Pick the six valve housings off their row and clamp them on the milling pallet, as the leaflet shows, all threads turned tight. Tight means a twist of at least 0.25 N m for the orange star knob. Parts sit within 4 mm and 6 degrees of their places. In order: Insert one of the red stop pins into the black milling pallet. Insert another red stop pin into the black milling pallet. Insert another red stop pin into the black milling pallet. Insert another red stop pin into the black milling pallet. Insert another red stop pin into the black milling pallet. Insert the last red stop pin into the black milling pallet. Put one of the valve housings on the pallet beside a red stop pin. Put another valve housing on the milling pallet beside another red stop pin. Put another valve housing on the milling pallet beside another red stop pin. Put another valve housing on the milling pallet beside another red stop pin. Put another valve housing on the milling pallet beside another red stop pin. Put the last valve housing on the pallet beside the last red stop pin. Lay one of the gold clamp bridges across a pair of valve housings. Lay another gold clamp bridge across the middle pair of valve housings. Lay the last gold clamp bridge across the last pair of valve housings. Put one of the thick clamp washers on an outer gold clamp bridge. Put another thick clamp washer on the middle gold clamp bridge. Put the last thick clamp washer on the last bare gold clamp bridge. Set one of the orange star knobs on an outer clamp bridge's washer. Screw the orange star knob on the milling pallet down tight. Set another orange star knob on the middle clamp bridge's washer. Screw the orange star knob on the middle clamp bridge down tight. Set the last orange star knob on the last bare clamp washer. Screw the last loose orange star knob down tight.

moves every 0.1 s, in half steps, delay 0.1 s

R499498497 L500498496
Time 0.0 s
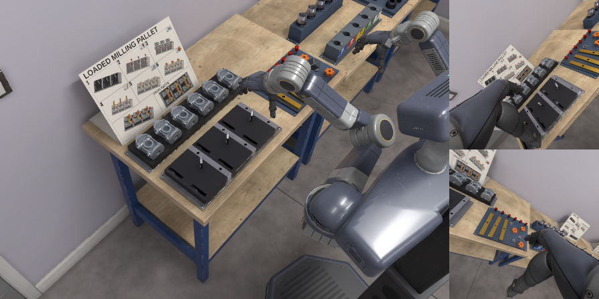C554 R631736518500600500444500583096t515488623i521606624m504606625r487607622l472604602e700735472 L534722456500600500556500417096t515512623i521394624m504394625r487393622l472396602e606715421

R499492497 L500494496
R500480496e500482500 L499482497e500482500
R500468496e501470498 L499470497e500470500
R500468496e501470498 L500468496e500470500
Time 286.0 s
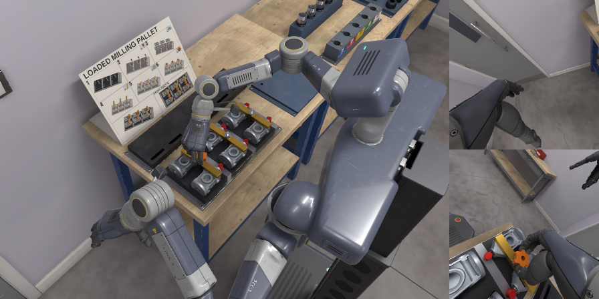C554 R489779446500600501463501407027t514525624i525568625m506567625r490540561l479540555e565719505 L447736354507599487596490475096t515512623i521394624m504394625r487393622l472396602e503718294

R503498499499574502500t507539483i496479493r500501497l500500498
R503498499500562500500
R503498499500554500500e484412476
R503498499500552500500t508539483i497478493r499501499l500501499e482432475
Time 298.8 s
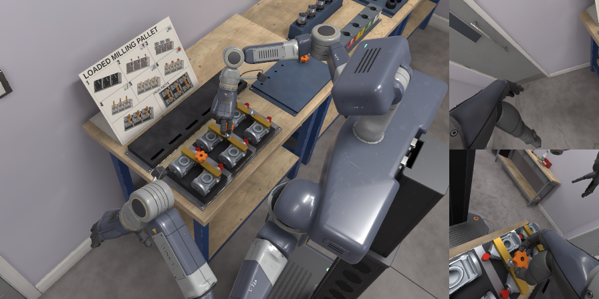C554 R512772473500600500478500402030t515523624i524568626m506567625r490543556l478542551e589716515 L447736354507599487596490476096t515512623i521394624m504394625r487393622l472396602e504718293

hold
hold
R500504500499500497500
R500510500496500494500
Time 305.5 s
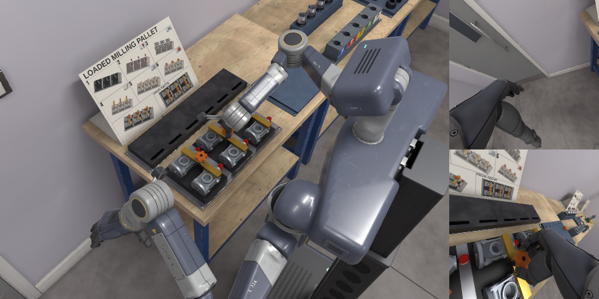C554 R512778473500600500500500600029t514524624i524567625m506568625r490543556l478542551e562713503 L447736354507599487596490476096t515512623i521394624m504394625r487393622l472396602e504718293

Rt501510498i499494499m500496499
Rt499500500i500501500m500501500e496486498
Rt499499500i500502500m500502500e496480498
Rt500498500i500503500m500503500e495480496
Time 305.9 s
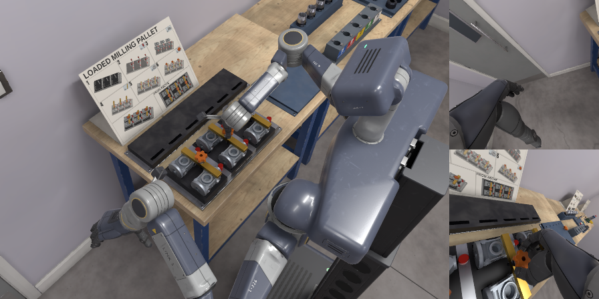C554 R512778473500600500500500600031t514523624i525569626m506569626r490543556l478542551e562712503 L447736354507599487596490476096t515512623i521394624m504394625r487393622l472396602e504718293

R502498501500472500500t500497500i500504500m500504500
R502498501500426500500t500495500i500506500m500506500r500498502l500499502e545466528
R504498502499398502500i499505500r500499504l500499503
R506500501500390500500t501498500r500498507l501498506
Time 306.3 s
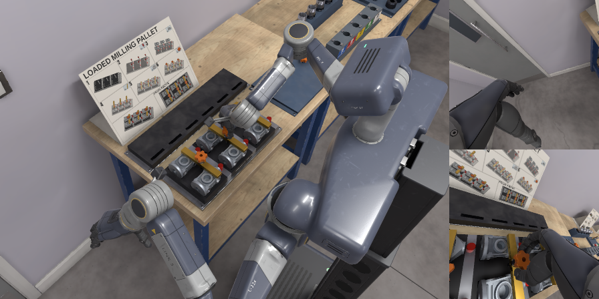C554 R512778473500600500465500594041t514519624i525574626m506575626r490542557l478541552e565706505 L447736354507599487596490476096t515512623i521394624m504394625r487393622l472396602e504718293

R504500500500390500500l501499504
R503498499498390499500r500500503l500500503e614468534
R503498499497400501500r500500502l500500502e595460517
R503496499499420502500r500500502
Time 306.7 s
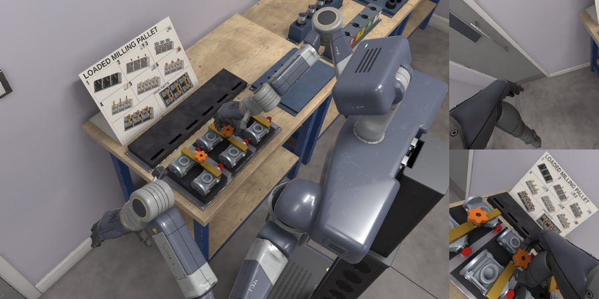C554 R512778473501600501408501539044t515517624i524576626m506576626r490541563l478540557e587700514 L447736354507599487596490476096t515512623i521394624m504394625r487393622l472396602e504718293

R503498499499432502500r500499503e545482502
R502498501497438501500r500500502l501500501e541504507
R501498503497442501500r500500501e532520507
R501498503499444502500l500499501e522522505
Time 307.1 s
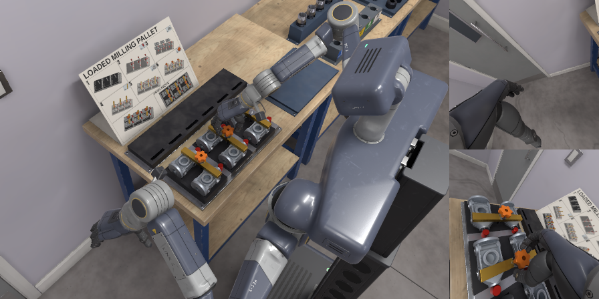C554 R513778473501600500401501489044t515517624i524576626m506576626r490541566l479540559e599695515 L447736354507599487596490476096t515512623i521394624m504394625r487393622l472396602e504718293

R502498501499446502500l500499501e515544506
R500498500500446500500e515582511
R501498498500436500500e510616507
R503500499500424500500e491622496
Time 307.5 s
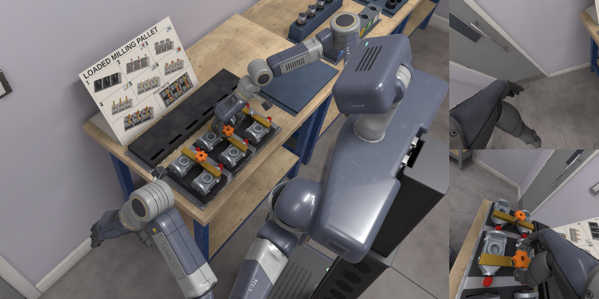C554 R512777473501600500414501449044t515517624i524576626m506576626r490541566l479539560e603706517 L447736354507599487596490475096t515512623i521394624m504394625r487393622l472396602e504717293

R504500500500416500500
R502498501500404500500
R501498498502394501500e409508484
R501498498502390501500
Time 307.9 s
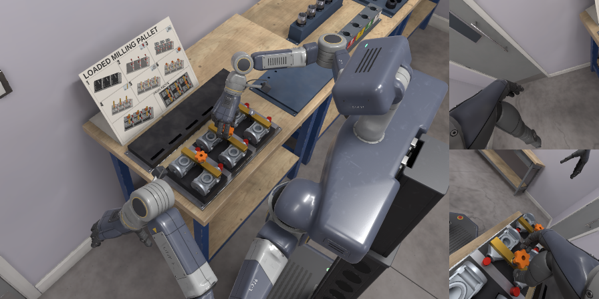C554 R512778473500600500464500407044t515517624i524576626m506576626r490541566l479539560e596725515 L447736354507599487596490476096t515512623i521394624m504394625r487393622l472396602e504718293

R503498499502388501500e391480470
R503498499501388498500e390468461
R502498501503390499500
R502498501502390501500e404470450
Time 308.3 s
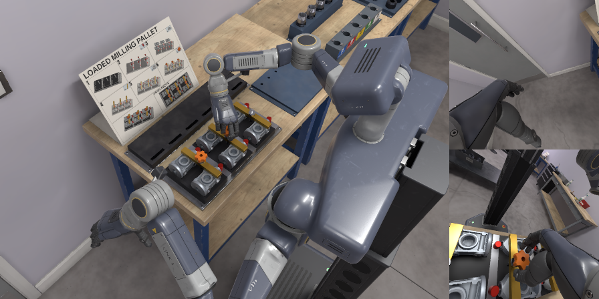C554 R512777473500600499545499411044t515517624i524576626m506576626r490541566l479539560e574721509 L447736354507599487596490476096t515512623i521394624m504394625r487393622l472396602e504718293

R502498501503402499500e422456453
R501498503504444500500
R501498503502482501500
hold
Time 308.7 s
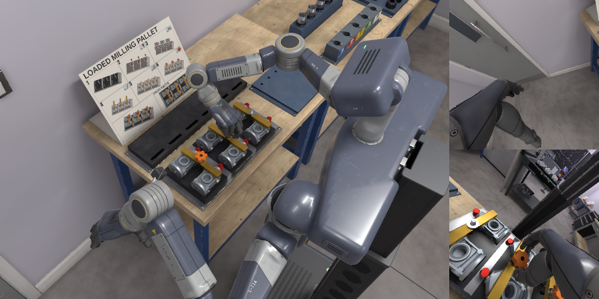C554 R512777473500600500586500448044t515517624i524576626m506576626r490541566l479539560e559715501 L447736354507599487596490476096t515512623i521394624m504394625r487393622l472396602e504718293

hold
hold
hold
hold
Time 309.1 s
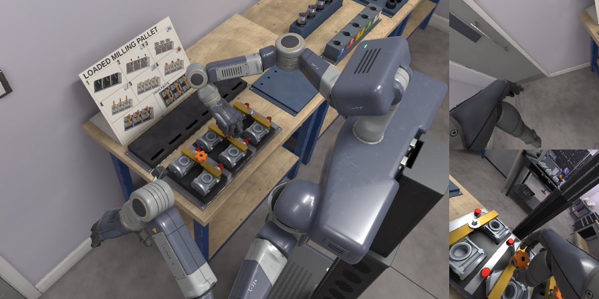C554 R512777473500600500586500449044t515517624i524576626m506576626r490541566l479539560e559715501 L447736354507599487596490475096t515512623i521394624m504394625r487393622l472396602e504718293

Re503518499
Re501528498
Rt500505500i500494500m501494500
Re501514498
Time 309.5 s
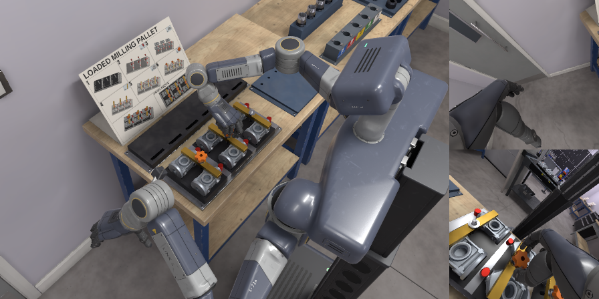C554 R512777473500600500586500448043t515518624i524576626m506576626r490541566l479539560e560718501 L447736354507599487596490476096t515512623i521394624m504394625r487393622l472396602e504718293

Rt500505500i500494500m500494500
Rt500504500i500494500m500494500
Rt500504500i500499500m500494500
Rt500503499i500497499m500498499
R502500501502520501500t501512497i499494498m500495497r500500498l500500498
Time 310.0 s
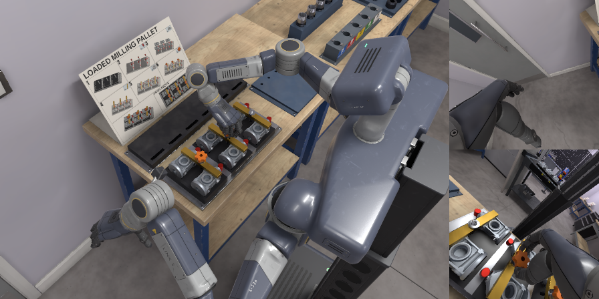C554 R512777473500600500586500448032t515522625i524569626m507569626r490541566l479539560e560720501 L447736354507599487596490476096t515512623i521394624m504394625r487393622l472396602e504718293

R502500501502564501500t501519495i499490497m499492496r500500497l501500497e537514525
R504500502499598502500m499491497r500500497
R504500502499610502500t502519495i498489498m499490497r500500497l501501497e583524545
R504498502499610502500t503521494i498488497m500489496r500500497
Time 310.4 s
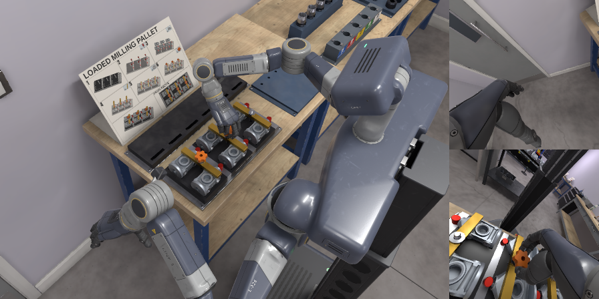C554 R512778473500600501557501418029t515524624i524569625m506569625r490541563l479539557e568723506 L447736354507599487596490475096t515512623i521394624m504394625r487393622l472396602e504718293

R502498501499610502500r500500497l500500498e602518536
R502500501499610502500r500500497l500500498
R502500501500612500500l500500498e600502521
R502498501499606502500r500501497l500501498
